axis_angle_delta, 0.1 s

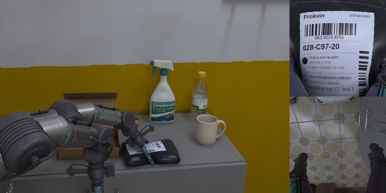R 325 3 111, 0 0 -100, 0 100 0, 83, tips 0 -50 96, 8 49 97, -8 49 97. L 523 384 7, 56 5 -83, 1 -100 -5, 83, tips 0 62 89, 8 -59 91, -8 -65 88. Camera 306 -779 685, 15 92 -36, 99 -16 2

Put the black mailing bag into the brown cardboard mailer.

right position: 0.1 0.1 0.0; rotation: -0.73 0.62 0.29 0.1
left position: 0.0 -0.1 -0.1; rotation: -0.98 0.19 0.02 0.6; gripper: 7.1; thumb: 0.0 -2.5 1.0; index: 0.0 2.3 0.9; middle: 0.0 1.9 1.0
